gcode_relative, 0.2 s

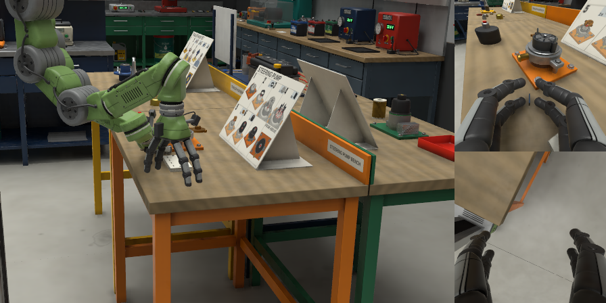R 384 -507 106, 1 0 -100, 52 -86 1, 126, tips 18 -74 147, 18 74 147, -18 74 147, -18 -74 147. L 455 9 27, 44 77 -47, 87 -49 0, 15, tips 18 16 147, 18 -15 146, -18 -15 146, -18 15 146. Base. Camera 76 -1945 589, 29 92 -28, 96 -29 2

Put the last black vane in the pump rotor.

T2 G91 G1 X0.0 Y-0.2 Z0.5 A0.0 B0.0 C0.0 S9.4
T2 M100 (thumb) 0.0 -4.9 -0.1
T2 M100 (index) 0.0 3.3 0.1
T2 M100 (middle) 0.0 4.3 -0.2
T2 M100 (ring) 0.0 -4.0 -0.1
